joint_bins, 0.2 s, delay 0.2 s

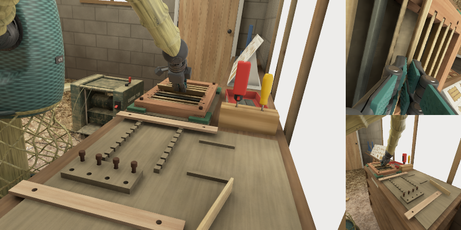R joints 128 30 38 115 -10 -15 21, 686 27 78, 11 70 -71, 15 69 71, 5. Torso joints 523. Base. Camera 693 -976 344, -3 93 -36, 100 6 7

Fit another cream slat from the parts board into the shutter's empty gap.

129 125 126 130 128 135 129 0 128 128 128 128
